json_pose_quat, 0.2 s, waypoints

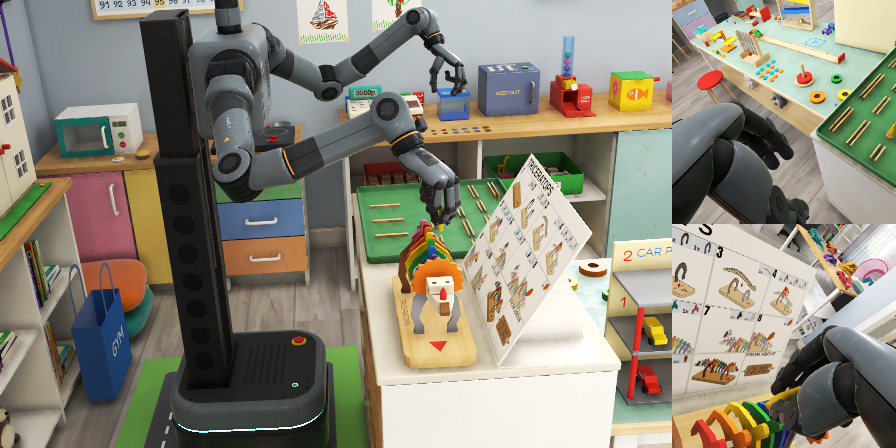R 506 -622 231, -1 -5 -100, 71 -71 3, 0, tips 17 40 123, 25 61 125, 6 52 123, -14 43 56. L 633 274 255, -22 -24 -95, -92 36 12, 42, tips 17 -17 124, 26 -76 125, 6 -76 124, -13 -40 66. Base. Camera 344 -1961 814, -2 92 -40, 100 0 -6
{"right": {"position": [0.506, -0.622, 0.231], "rotation": [0.021, 0.924, 0.382, -0.013], "gripper": 0.000, "thumb": [0.017, 0.040, 0.123], "index": [0.025, 0.061, 0.125], "middle": [0.006, 0.052, 0.123], "ring": [-0.014, 0.043, 0.056]}, "left": {"position": [0.633, 0.274, 0.255], "rotation": [0.160, 0.563, -0.810, 0.039], "gripper": 0.042, "thumb": [0.017, -0.017, 0.124], "index": [0.026, -0.076, 0.125], "middle": [0.006, -0.076, 0.124], "ring": [-0.013, -0.040, 0.066]}, "base": [0.000, 0.000, 0.000]}

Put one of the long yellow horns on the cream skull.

{"right": {"position": [0.495, -0.673, 0.243], "rotation": [0.023, 0.929, 0.370, -0.018], "thumb": [0.019, 0.051, 0.119], "index": [0.024, 0.050, 0.121], "middle": [0.006, 0.052, 0.124], "ring": [-0.013, 0.043, 0.056]}, "left": {"index": [0.027, -0.076, 0.125], "middle": [0.006, -0.077, 0.124]}}
